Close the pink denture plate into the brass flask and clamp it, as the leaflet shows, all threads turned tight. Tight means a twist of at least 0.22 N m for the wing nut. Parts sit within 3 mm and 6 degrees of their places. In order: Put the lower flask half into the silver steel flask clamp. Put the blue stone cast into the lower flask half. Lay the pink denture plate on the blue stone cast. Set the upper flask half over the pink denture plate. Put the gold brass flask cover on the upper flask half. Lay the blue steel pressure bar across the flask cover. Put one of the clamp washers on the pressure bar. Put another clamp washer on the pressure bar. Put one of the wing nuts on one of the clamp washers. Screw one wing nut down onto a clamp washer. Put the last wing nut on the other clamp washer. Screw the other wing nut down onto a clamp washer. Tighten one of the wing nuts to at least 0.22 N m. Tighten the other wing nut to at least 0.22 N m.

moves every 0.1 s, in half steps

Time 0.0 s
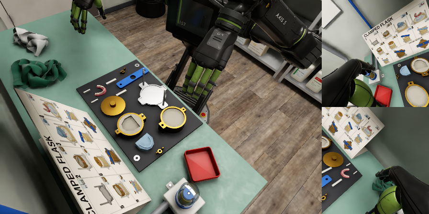C555 R444620433500600500444500417096t515488623i521606624m504606625r487607622l472604602e430608515 L533601351500600501556499583096t515512623i521394624m504394625r487393622l472396602e611593376

R502498502 L502498502
R504498501
R508500499498500498500
R515502497497500491500
R523506494499498486500
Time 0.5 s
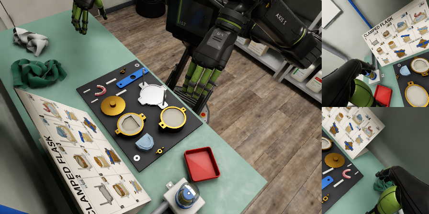C555 R445620433503600499443501417096t515488623i521606624m504606625r487607622l472604602e430608515 L533601351500600501556499583096t515512623i521394624m504394625r487393622l472396602e611593376

R532508491497498481500e500498498
R542508491496500475500e502494502
R550508491497500469500e500498502
R561510489497500461500e500500502
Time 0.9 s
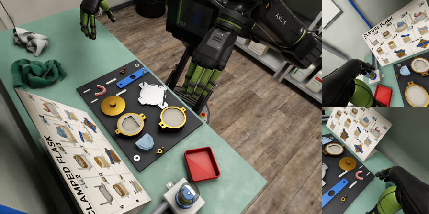C555 R453622431518598497445508417096t515488623i521606624m504606625r487607622l472604602e430608515 L532601351500600501556499583096t515512623i521394624m504394625r487393622l472396602e611593376

R569508488498502455500e500498498
R573502491501506449500e500498500
R579496492502508441500e502494500
R583488492505512436500e500500502
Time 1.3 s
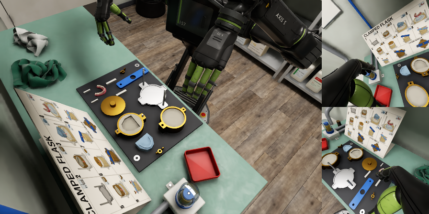C555 R472623428556583496450530419096t515488623i521606624m504606625r487607622l472604602e430607515 L533601351500600501556499583096t515512623i521394624m504394625r487393622l472396602e611593376

R582478494508516430500e500502500
R582470494513520425500e502496502
R577460491521524418500e502494502
R565448487525526415500e500498498
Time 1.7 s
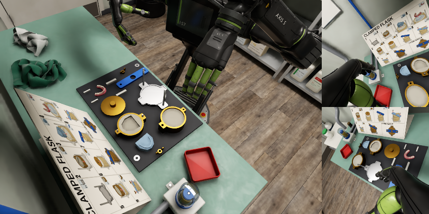C555 R488617426587548492462558428096t515488623i521606624m504606625r487607622l472604602e430606515 L533601351500600501556499583096t515512623i521394624m504394625r487393622l472396602e611593376

R553438479530530412500e500498498
R540428471537534407500e501494496
R525420460544536402500e501490494
R508414446549540399500e502486486
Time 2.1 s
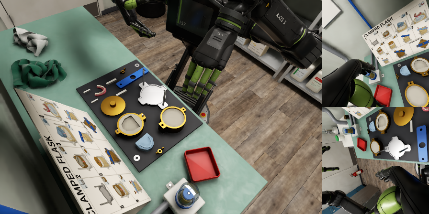C555 R500598418593479470506590456096t515488623i521606624m504606625r487607622l472604602e430605514 L532601351500600501556499583096t515512623i521394624m504394625r487393622l472396602e611592376

R490416433555542396500e504484480
R475424424559540395500e505480474
R461438420564540394500e507476473
R450456418566540392500e509470473
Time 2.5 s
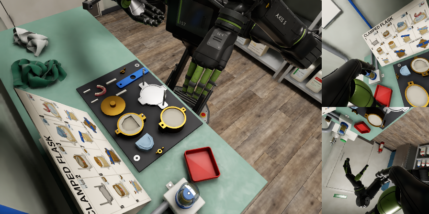C555 R493581400544445429566574484096t515488623i521606624m504606625r487607622l472604602e432600509 L533601351500600501556499583096t515512623i521394624m504394625r487393622l472396602e611593376

R441478422566542392500
R436498428566542394500
R436516436566544394500
R440530447563546396500
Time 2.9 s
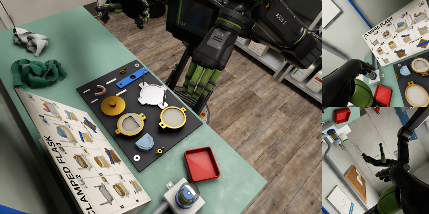C555 R477581383482479404597512479096t515488623i521606624m504606625r487607622l472604602e434593504 L533601351500600501556499583096t515512623i521394624m504394625r487393622l472396602e611593376

R446542462559548397500
R452552475554550404500e519466475
R461556491551554410500e522462478
R469556505546556415500e524462478
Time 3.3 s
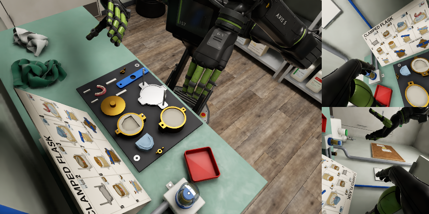C555 R466593377457536417576466445096t515488623i521606624m504606625r487607622l472604602e439585498 L533601351500600501556499583096t515512623i521394624m504394625r487393622l472396602e611593376

R477558514542556422500e524466480
R482554523539558430500e524466482
R488548530535556439500e523468484
R495540538532556447500e523470486
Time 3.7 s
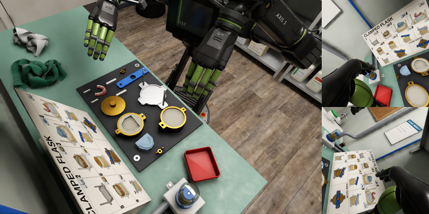C555 R461609382467585458514461409096t515488623i521606624m504606625r487607622l472604602e444578495 L533601351500600501556499583096t515512623i521394624m504394625r487393622l472396602e611592376

R499536540529554452500e523474488
R503530539525550460500e522476490
R504524537522544467500e520478489
R506518536519540473500e516482491
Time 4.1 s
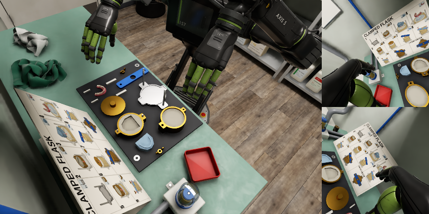C555 R462617391486598486469482407096t515488623i521606624m504606625r487607622l472604602e448572493 L533601351500600501556499583096t515512623i521394624m504394625r487393622l472396602e611593376

R506512534516536478500e514484492
R505510529513530484500e513488494
R504506523510522488500e511490494
R503504517508514491500
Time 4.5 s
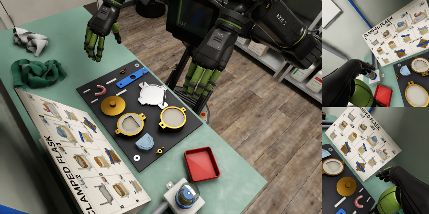C555 R463620398498600498447497415096t515488623i521606624m504606625r487607622l472604602e451570492 L533601351500600501556499583096t515512623i521394624m504394625r487393622l472396602e611593376

R502500511505508495500
R501500506502504498500
R502498502
hold
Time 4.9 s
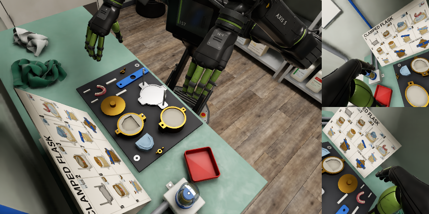C555 R464620399500600500444500417096t515488623i521606624m504606625r487607622l472604602e451569492 L533601351500600501556499583096t515512623i521394624m504394625r487393622l472396602e611593376

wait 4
R501496504
hold
hold
hold
B500502498
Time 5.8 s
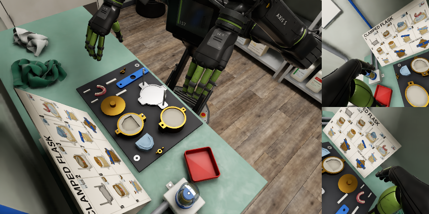C555 R464620399500600500444500417096t515488623i521606624m504606625r487607622l472604602e451569492 L533601351500600501556499583096t515512623i521394624m504394625r487393622l472396602e611593376

B500510492
B500523482
B500535473
B500544466
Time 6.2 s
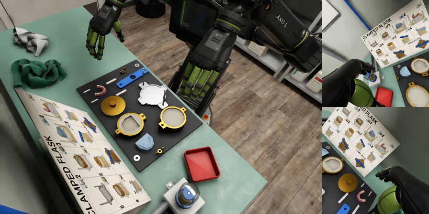C555 R466620400501600500440500420096t515488623i521606624m504606625r487607622l472604602e459569492 L532601348501600500560499580096t515512623i521394624m504394625r487393622l472396602e613593369

B500551461
B501555458
B501555457
B501552459
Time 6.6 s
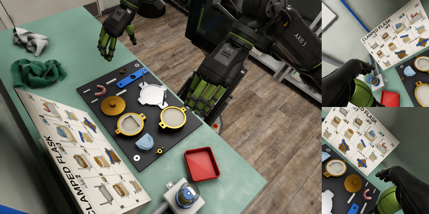C555 R475620397500600500432500427096t515488623i521606624m504606625r487607622l472604602e479569491 L535601339500600501568499573096t515512623i521394624m504394625r487393622l472396602e616593350

B500546464
B500538470
R499498508 B500527478
B500516488
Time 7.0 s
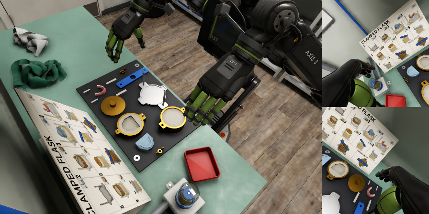C555 R482620395500600500424500435096t515488623i521606624m504606625r487607622l472604602e493569489 L535601330500600501576499565096t515512623i521394624m504394625r487393622l472396602e616592335

hold
hold
hold
hold
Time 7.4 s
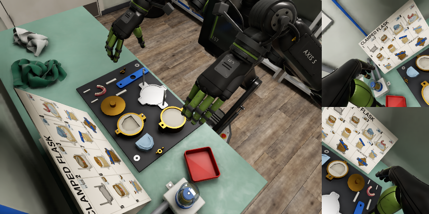C555 R481620396500600500424500435096t515488623i521606624m504606625r487607622l472604602e494569489 L534601331501600500576499565096t515512623i521394624m504394625r487393622l472396602e617592334

hold
hold
L502498500
hold
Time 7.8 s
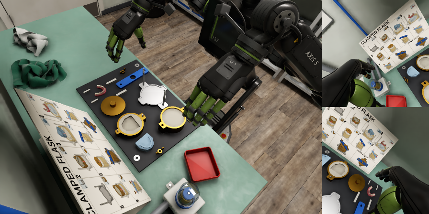C555 R482620395500600500424500435096t515488623i521606624m504606625r487607622l472604602e494569489 L535601330500600501576499565096t515512623i521394624m504394625r487393622l472396602e617593334

hold
Lt500501500i500499500
Lt500506498i500493497m500496498r500499499
Lt500514493i500484491m500489494r500492496l500496497
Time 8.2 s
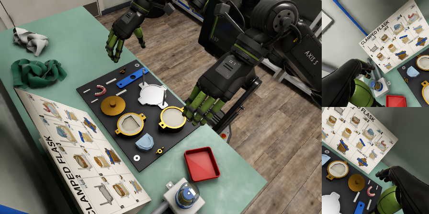C555 R481620396500600500424500435096t515488623i521606624m504606625r487607622l472604602e494569489 L535601330501600501576499565096t515513623i521394624m504393625r487393621l472396602e617593334

Lt502520487i500479485m500481487r500484490l499489492
Lt502518486i500483487m500481486r500482488l499485488
Lt499511490i500489489l498485486
Lm500493494r500493494
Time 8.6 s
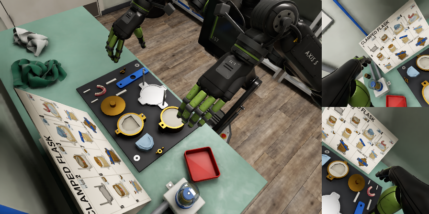C555 R482620396500600500424500435096t515488623i521606624m504606625r487607622l472604602e494569489 L535601330501600501576499565096t517535608i521373610m504372611r487375610l471382591e617593334

Lt499501498r500494495
Lr500496496l499497496
R500500510 L497504506500498500500t500495505i500506505m500505505r500505504l500501501
R496504524 L486514510500496500500t500496505i500506505m500505505r500506505
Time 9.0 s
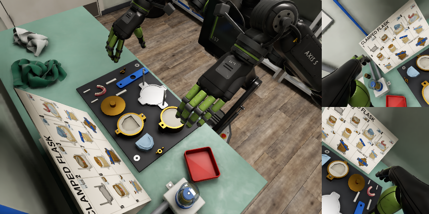C555 R482620396500600500424500435096t515488623i521606624m504606625r487607622l472604602e494569489 L534602330500600501576499565096t515535607i521371608m504370609r487371606l471381590e617593334

R488510545 L471530517500492500500t500496504m500505504
R482514566 L457546527500486500500t500496503i500504503m500504503r500503502l500499499
R477518583 L445558533498484500500t500497501i500502501m500502501
R475524595e492534590 L439566536498482500500t500500499i500502502m500502502r500501501
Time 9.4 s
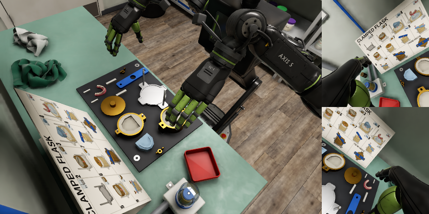C555 R479623406500600500424500435096t515488623i521606624m504606625r487607622l472604602e491574502 L527610334501600501571499571096t515530612i521377613m504376614r487377611l471383592e610595334

R475526595e496538589 L434568537500480500500t500499500i500501501m500501500
R479520584 L434570537500480500500t500494504i500505502m500503501
R483516570e492554566 L435574535500480500500t500499502i500501500m500501500
R489512549e492548545 L437574531500480500500t500498501i500502501m500502501
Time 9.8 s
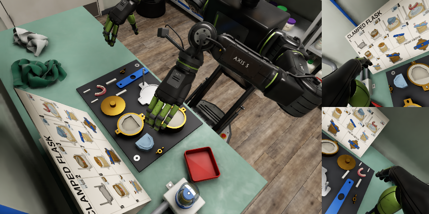C555 R472628427500600499424499435096t515488623i521606624m504606625r487607622l472604602e490584520 L511627343501600500558499582096t515526615i521381615m504378615r487377611l471382591e595599338

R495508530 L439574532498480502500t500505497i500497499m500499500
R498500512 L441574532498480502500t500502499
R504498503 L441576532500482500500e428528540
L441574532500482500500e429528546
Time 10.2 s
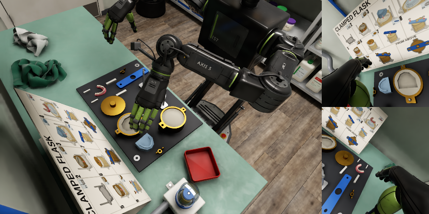C555 R471630431500600500424500435096t515488623i521606624m504606625r487607622l472604602e490588524 L498642349502600500546499589096t515529613i521379614m504378615r487377611l471382591e579605345

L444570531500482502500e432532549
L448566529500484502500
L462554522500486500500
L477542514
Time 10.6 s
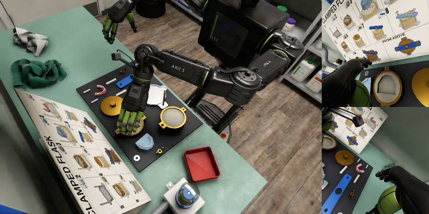C555 R471630431500600500424500436096t515488623i521606624m504606625r487607622l472604602e490588524 L485659356502600500533499594096t515529614i521378614m504378615r487377611l471382591e566612355

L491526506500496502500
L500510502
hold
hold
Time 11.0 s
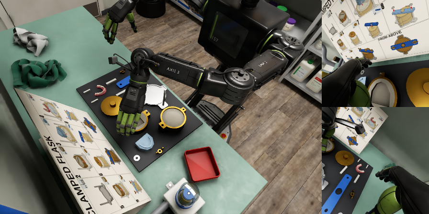C555 R471630431500600500424500436096t515488623i521606624m504606625r487607622l472604602e490587524 L483663357502600500532499595096t515529614i521378614m504378615r487377611l471382591e565614357

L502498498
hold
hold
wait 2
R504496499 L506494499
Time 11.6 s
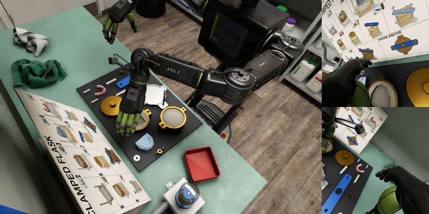C555 R471630431500600500424500436096t515488623i521606624m504606625r487607622l472604602e490587524 L483663356501600500532500595096t515529614i521378614m504378615r487377611l471382591e565614357

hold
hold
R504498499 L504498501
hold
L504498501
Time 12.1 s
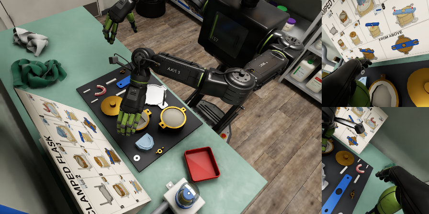C555 R472630431500600500424500436096t515488623i521606624m504606625r487607622l472604602e490587524 L484663356501600500532500595096t515529614i521378614m504378615r487377611l471382591e565614356

R504498499 L509496506
L516496513
R506496499 L523494520498500500500
L528494525
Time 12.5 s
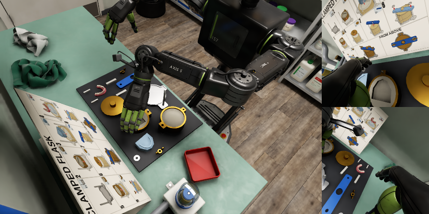C555 R472630431500600500424500436096t515488623i521606624m504606625r487607622l472604602e490587524 L487662360502600499532500595096t515529614i521378614m504378615r487377611l471382591e566614355

L523500520
L514508511
R502498498 L507508505
hold
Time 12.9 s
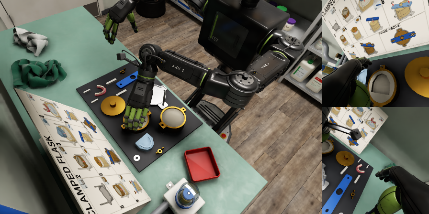C555 R472630431500600500424500436096t515488623i521606624m504606625r487607622l472604602e490587523 L489663362502600499532500595096t515529614i521378614m504378615r487377611l471382591e567614354

L504498501500502500500
hold
hold
L502510498
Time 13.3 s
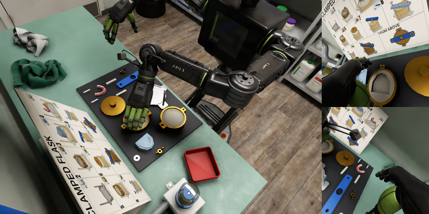C555 R472630431500600500424500436096t515488623i521606624m504606625r487607622l472604602e490587523 L490664362502600499533500595096t515529614i521378614m504378615r487377611l471382591e567614354

L502524498e498504502
L502530498502500500500e496512501
L502530498e496518501
L502528498
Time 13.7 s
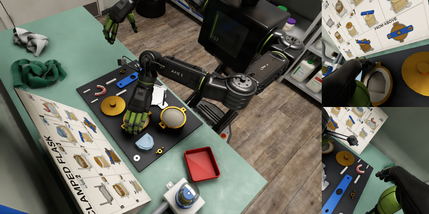C555 R472630431500600500424500436096t515488623i521606624m504606625r487607622l472604602e490587523 L489671362502600500533500595096t515529614i521378614m504378615r487377611l471382591e567617354

L504522499500500500500
L504512501
L504508501
L502502500
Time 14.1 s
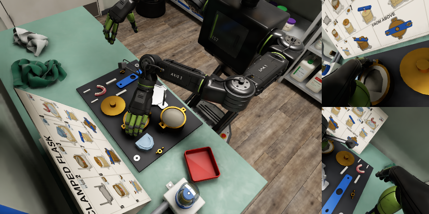C555 R472630431500600500424500436096t515488623i521606624m504606625r487607622l472604602e490587524 L490674362502600500533500595096t515529614i521378614m504378615r487377611l471382591e567619354

hold
Lt500496502i500506504m500506504r500507505l500506505
Lt500488507i500512508m500512508r500513508l501512509
Lt500488507i500512508m500512508r500513508l500512509
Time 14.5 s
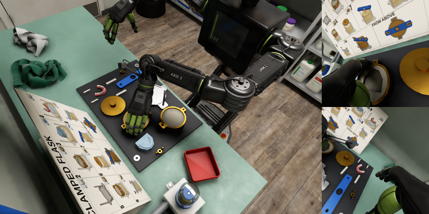C555 R472630431500600500424500436096t515488623i521606624m504606625r487607622l472604602e490587523 L489674362502600500533500595096t515526615i521383617m504383619r487383616l472389598e567619354

Lm500511507r500512506l500512507
Li500499498m500498498r500511503l500510506
Lt501494503m500497497r500511501l500511505
Lt500490504r500498500l500511503
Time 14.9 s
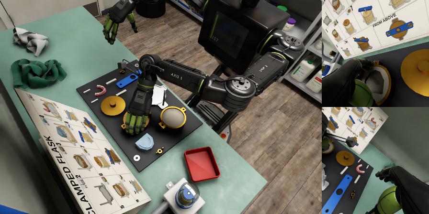C555 R472630431500600500424500435096t515488623i521606624m504606625r487607622l472604602e490587523 L489673361502600500532499595096t515519620i521384618m504385620r487395621l473407608e567619354

Lt500486505i500498499l500509502
Lt500484504l500506501
Li500499499r501499500
Ll500502500
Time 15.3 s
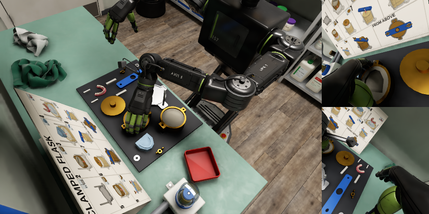C555 R472630431500600500424500436096t515488623i521606624m504606625r487607622l472604602e490587524 L489672362502600501533498595096t514514622i521383617m504384620r487390620l472414609e567619354

hold
Lt501489502i500498499
hold
Lt501494502i500501501m500502501r501497498l499475489
Lt501483504i499510505m500508503r501503500l499476490
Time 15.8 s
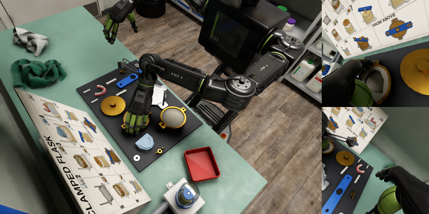C555 R472630431500600500424500436096t515488623i521606624m504606625r487607622l472604602e490587523 L490673362502600501532498595096t515506624i521381616m504385620r488390620l472410608e567619354

Lt501468503i499521508m500515505r500506502l500486495
Lt501465502i499520507m500515504r500505502
Li500517505r500503501
Lt500471500i499517505r500504501
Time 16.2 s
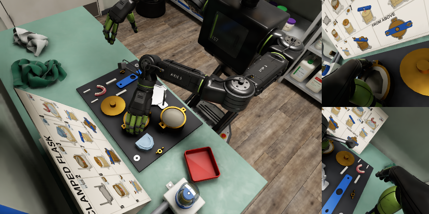C555 R472630431500600500424500436096t515488623i521606624m504606625r487607622l472604602e490587523 L489674362502600500533500595094t516498626i521388620m504389622r488392621l472396602e567619354

hold
Lr500503501
Lm501513503
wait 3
L504486501500504500500
L506474503500510500500
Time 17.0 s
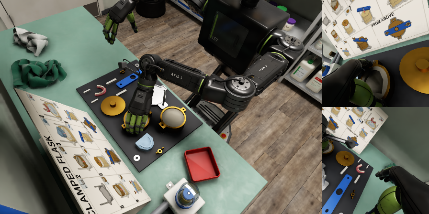C555 R472630431500600500424500436096t515488623i521606624m504606625r487607622l472604602e490587524 L490673362503600500535499594095t516498626i521388620m504388623r487393621l472396602e567619354

L507466507500524502500t499471500r502504501
L508466512500538500500
L512466514498548500500r502505501
L511470516498554500500e534486471
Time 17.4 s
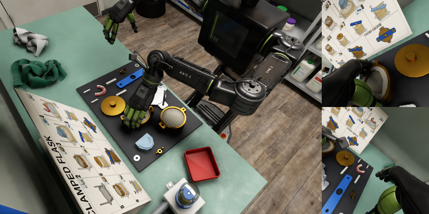C555 R472630431500600500424500436096t515488623i521606624m504606625r487607622l472604602e490587524 L491667365503600499561499579095t516498626i522389620m504389623r488393621l472396602e572616349

L511474516500556500500e536486472
L511476516500556500500e537488472
L513476517500556500500e537492474
L513476519500556502500e532498477
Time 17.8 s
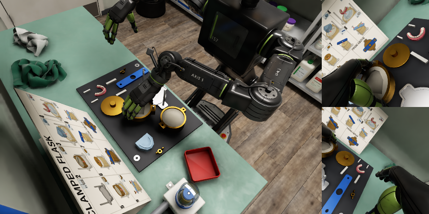C555 R472630431500600500424500436096t515488623i521606624m504606625r487607622l472604602e490587524 L493664369503600498589499546095t516498626i522389620m504389623r488394621l472396602e580614343

L513478519500556500500e532500479
L511476516500556500500
L513476517500556500500
L513476519500556502500
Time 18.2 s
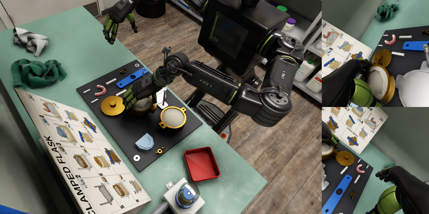C555 R472630431500600500424500436096t515488623i521606624m504606625r487607622l472604602e490587524 L495660372502600497599498510095t516499626i522389620m504389623r488394621l472396602e586614339

L513478517500556502500
L513478517500558500500
L511476516500558500500
L513476519502558502500
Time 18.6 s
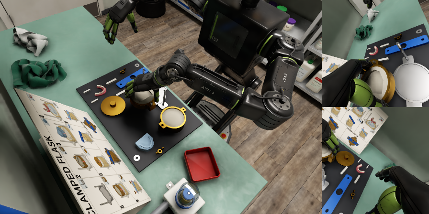C555 R472630431500600500424500436096t515488623i521606624m504606625r487607622l472604602e490587524 L497656376500600497593499462095t516499626i522389620m504389623r488394621l472396602e588617338

L513478519502556502500t499469500i497517505m500511502r502504501e493510503
L513478517500556502500e486506508
L513478517500558502500e477508512
L513480517500558500500e475512516
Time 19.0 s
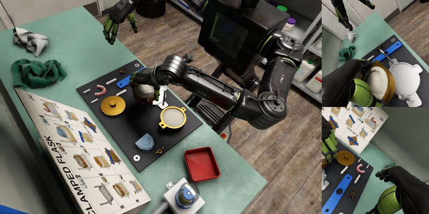C555 R472630431500600500424500436096t515488623i521606624m504606625r487607622l472604602e490587524 L499652380498600498568500427095t516498626i521388620m504389624r488394621l472396602e585619339

L511476518502556502500e470504519
L513484517500556502500e468504521
L513486517500556502500e463506524
L513488517502556500500e461502527
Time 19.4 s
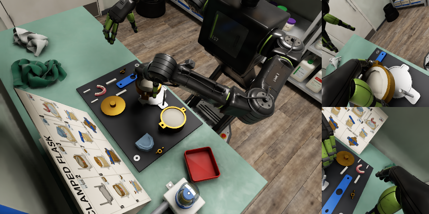C555 R472630431500600500424500435096t515488623i521606624m504606625r487607622l472604602e490587524 L501650384496600500531501405095t516498626i521388620m504389624r488393621l472396602e579620343

L513492517502556500500e462500530
Re500500498 L513492519502558502500e459494533
L513496519500556500500e461494538
L513502517500554500500e463496538
